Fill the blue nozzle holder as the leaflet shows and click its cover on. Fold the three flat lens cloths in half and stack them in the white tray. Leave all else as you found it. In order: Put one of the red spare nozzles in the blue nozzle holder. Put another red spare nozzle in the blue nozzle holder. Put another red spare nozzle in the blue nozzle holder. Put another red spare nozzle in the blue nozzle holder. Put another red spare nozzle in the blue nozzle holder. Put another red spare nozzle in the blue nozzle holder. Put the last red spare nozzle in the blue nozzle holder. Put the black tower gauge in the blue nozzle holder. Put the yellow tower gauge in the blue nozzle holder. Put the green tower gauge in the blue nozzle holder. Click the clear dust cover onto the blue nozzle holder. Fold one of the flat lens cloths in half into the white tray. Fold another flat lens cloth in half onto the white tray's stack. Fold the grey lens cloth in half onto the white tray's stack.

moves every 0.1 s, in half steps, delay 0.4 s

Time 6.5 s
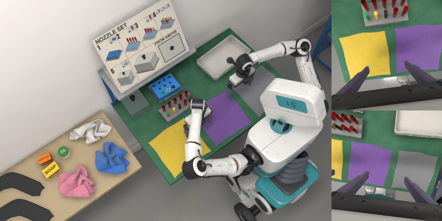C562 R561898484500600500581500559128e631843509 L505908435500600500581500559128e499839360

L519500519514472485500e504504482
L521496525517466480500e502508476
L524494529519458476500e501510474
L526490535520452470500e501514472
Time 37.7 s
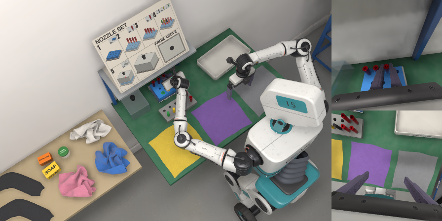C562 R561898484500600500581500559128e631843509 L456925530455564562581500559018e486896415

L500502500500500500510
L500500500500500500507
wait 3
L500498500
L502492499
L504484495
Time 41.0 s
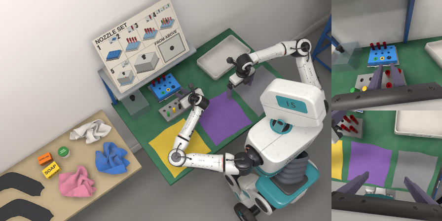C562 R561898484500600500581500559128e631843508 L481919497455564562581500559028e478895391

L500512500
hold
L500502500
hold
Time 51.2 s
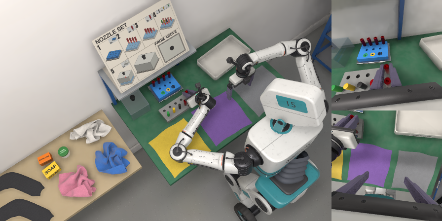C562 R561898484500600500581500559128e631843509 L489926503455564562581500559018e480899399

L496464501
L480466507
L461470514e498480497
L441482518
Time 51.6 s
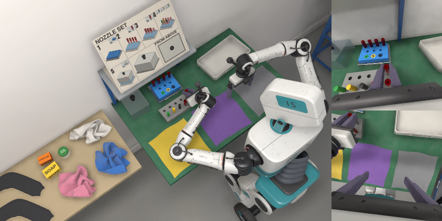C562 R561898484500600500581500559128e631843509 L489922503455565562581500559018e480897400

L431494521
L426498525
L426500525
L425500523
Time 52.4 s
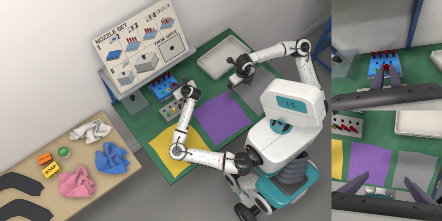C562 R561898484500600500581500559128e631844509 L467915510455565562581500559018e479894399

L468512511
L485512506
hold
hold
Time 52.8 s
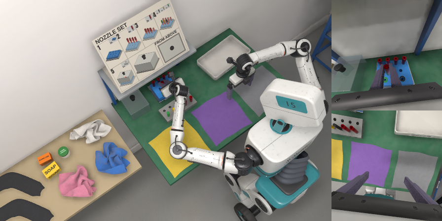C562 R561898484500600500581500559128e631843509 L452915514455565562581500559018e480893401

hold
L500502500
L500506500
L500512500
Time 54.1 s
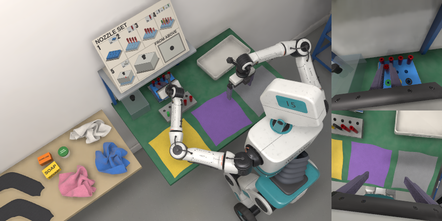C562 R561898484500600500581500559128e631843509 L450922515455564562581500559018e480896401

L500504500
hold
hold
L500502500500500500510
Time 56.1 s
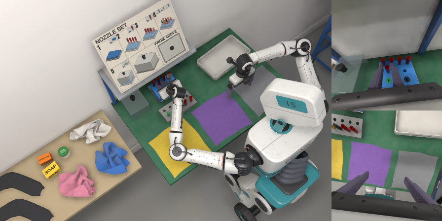C562 R561898483500600500581500559128e631843509 L452916512455564562581500559025e479894399

L506500495
L521500487
L537500476e495492479
L551498465e494496472
L562498457e495500474
L568498455e495500469
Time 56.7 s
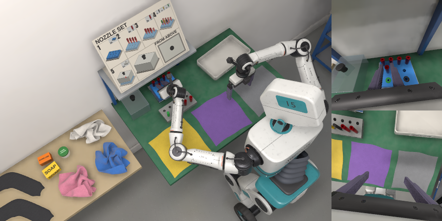C562 R561898484500600500581500559128e631843509 L453916512455564562581500559025e479895398

L572500452499500498503
L574498453
L572502452
L567504456
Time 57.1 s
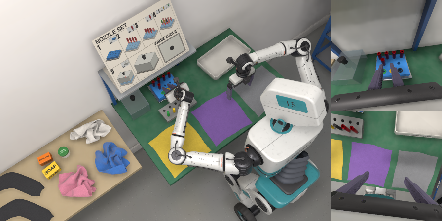C562 R561898483500600500581500559128e631843509 L465916504455564562581500559025e478894391

L552508462
L533516471
L517524483
L507530492
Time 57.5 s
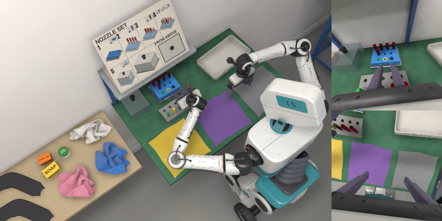C562 R561898484500600500581500559128e631843509 L479916495455564562581500559028e478894388

L502530499e500504493
L500528500
L500522500
L500518500
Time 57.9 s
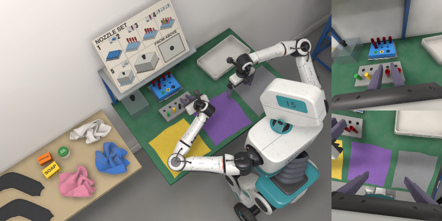C562 R561898484500600500581500559128e631843509 L487920488455564562581500559028e477896385

L500510500
hold
hold
L500500500500500500493
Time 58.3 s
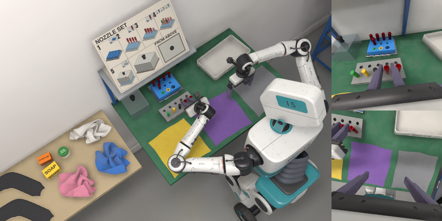C562 R561898484500600500581500559128e631843509 L487925488455564562581500559028e477898384

hold
hold
L500500500500500500493
hold
L500500500500500500493
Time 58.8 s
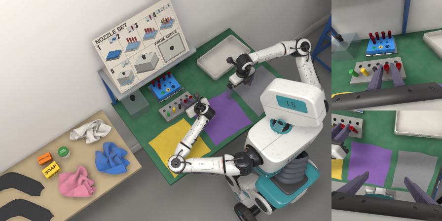C562 R561898484500600500581500559128e631843509 L487926488455564562581500559028e477898384

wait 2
L500494500
L500486500
L501478502
L500474500
L500470500
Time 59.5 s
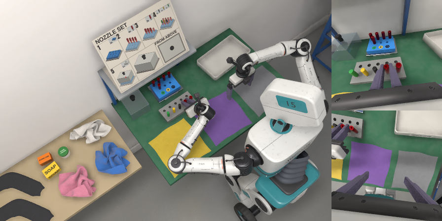C562 R561898484500600500581500559128e631843509 L487926488455564562581500559018e477898384

L497466502
L483464517
L469472533
L457484549
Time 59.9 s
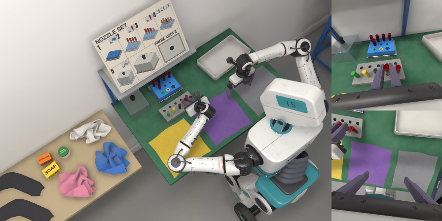C562 R561898484500600500581500559128e631843509 L487921488455564562581500559018e477896385

L448494558
L445498560e504498529
L442500560e505498531
L442500560e507496537
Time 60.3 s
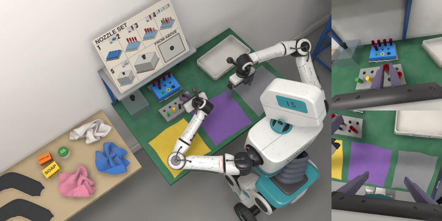C562 R561898484500600500581500559128e631843509 L482915493455565562581500559018e478894390

L445500560
L448500558
L452504550
L464510539
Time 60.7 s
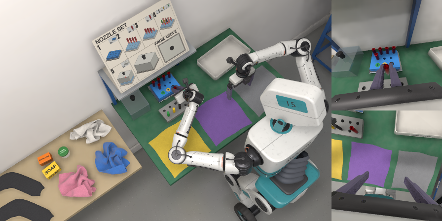C562 R561898484500600500581500559128e631843509 L472914504455565562581500559018e479893395

L475514526
L487510512
L498504504
hold
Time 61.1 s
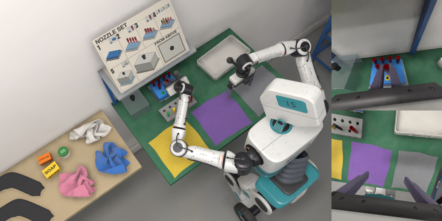C562 R561898484500600500581500559128e631843509 L460915517455565562581500559018e481893404

L500500500
hold
L500504500
L502508499
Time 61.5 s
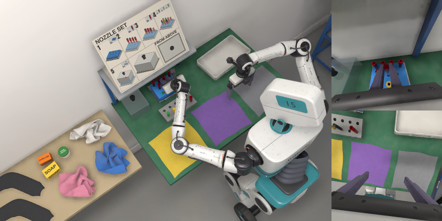C562 R561898484500600500581500559128e631843509 L457917520455564562581500559018e482894407

L502512499
L500512500
L500516500
L500520500
L500520500
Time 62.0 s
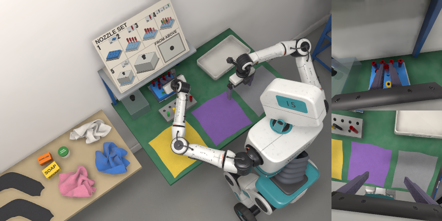C562 R561898484500600500581500559128e631843509 L457918520455564562581500559018e482894406

L500518500
L500514500
L500512500
hold
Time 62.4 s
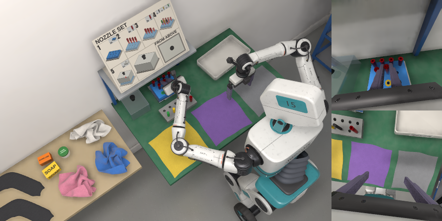C562 R561898484500600500581500559128e631843509 L457921520455564562581500559018e482896406

L500504500
hold
hold
L500502500500500500510
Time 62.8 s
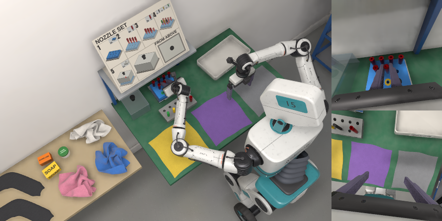C562 R561898484500600500581500559128e631843509 L457925520455564562581500559018e482898405

L500500500500500500507
hold
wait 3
L502492499
L504484495
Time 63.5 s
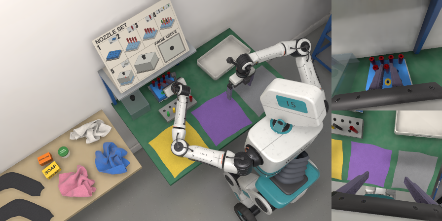C562 R561898484500600500581500559128e631843509 L457925520455564562581500559025e482898405

L507476492e496482495
L506472491
L506470491
L507474490
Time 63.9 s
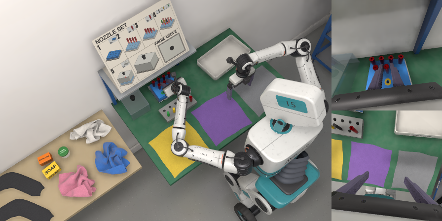C562 R561898484500600500581500559128e631843509 L458923520455564562581500559025e482897405

L505484494
hold
hold
hold
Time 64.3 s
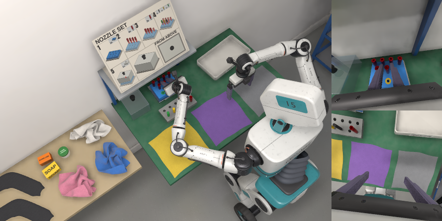C562 R561898484500600500581500559128e631843509 L459917518455564562581500559025e481894404

L500500500
L506500495
L521500487
L538500474
L552498466
L563498461
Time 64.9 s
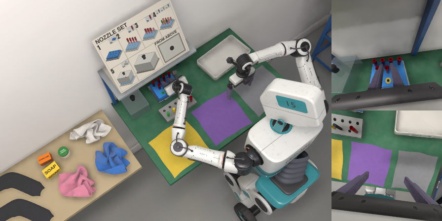C562 R561898484500600500581500559128e631843509 L459916518455564562581500559025e481894404

L571498458
L573500454499500498503e497496485
L574500453e497492490
L573500454
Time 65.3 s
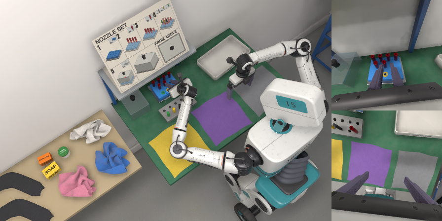C562 R561898484500600500581500559128e631843509 L467916512455564562581500559025e480894401

L565502457
L553506464498500501503
L536516471
L520526483499500498500
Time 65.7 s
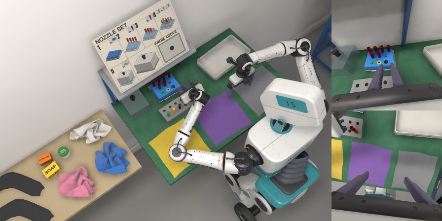C562 R561899484500600500581500558128e631843509 L485916501455564562581500559025e479894397

L507532492
L502530499
L500528500
L500522500
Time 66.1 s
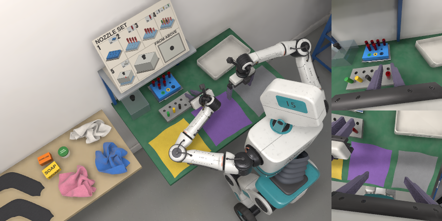C562 R561898484500600500581500559128e631843509 L494917495454564562581500559028e479895397

L500516500
L500510500
hold
hold
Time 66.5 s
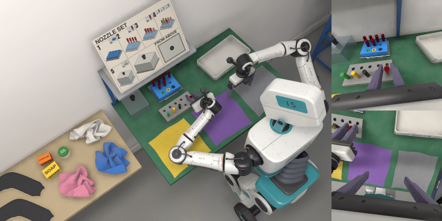C562 R561898484500600500581500559128e631843509 L495924494455564562581500559028e479898395

L500500500500500500493
hold
hold
L500500500500500500493
L500500500500500500493
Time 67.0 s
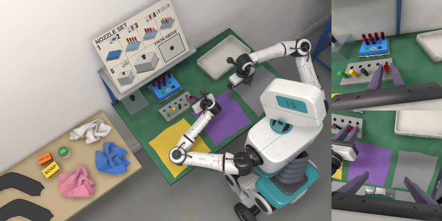C562 R561898484500600500581500559128e631843509 L495926494455564562581500559028e479899395

hold
L500500500500500500493
hold
hold
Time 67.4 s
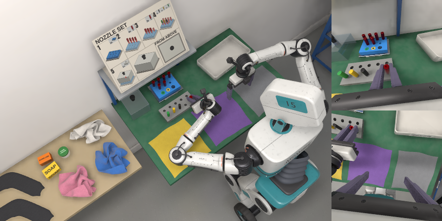C562 R561898484500600500581500559128e631843509 L495926494455564562581500559018e479899395

L500494500
L500488500
L500480500e498484501
L500474500
L500468500
L497466502
L483466517
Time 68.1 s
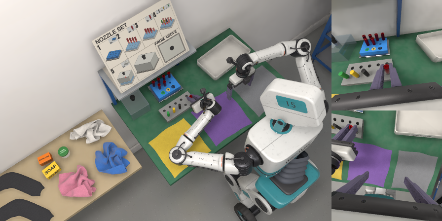C562 R561898484500600500581500559128e631843509 L495924494455564562581500559018e479897395

L469470533
L456482548
L446494555
L444500559e505496521
